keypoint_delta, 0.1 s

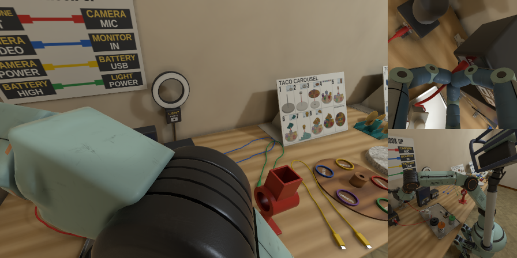R -378 296 309, -17 80 57, 72 -29 63, 1, tips 0 -9 133, 5 3 129, -9 6 134. Base. Camera 487, 0 56 83, 100 0 0

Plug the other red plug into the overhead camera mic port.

R501501498503499503497501497t500510494i495497496m512492490 B500500500
